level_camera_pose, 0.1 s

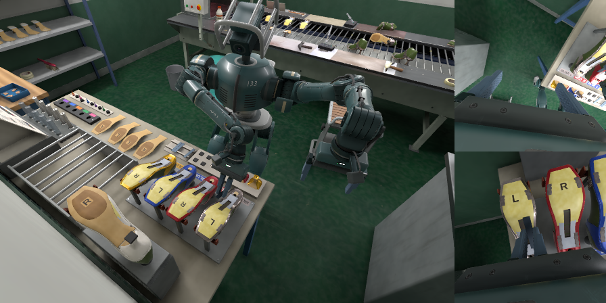R -1 633 413, -27 86 -43, -85 -1 52, 12. L 287 493 358, 0 100 0, -94 0 35, 110. Base. Camera 1620, 2 72 69, 100 -3 0
R500658353473586457415499552012 L572623340500600500406500535110 B500500500

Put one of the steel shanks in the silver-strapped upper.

R500658353473586457415499552000 B500517500
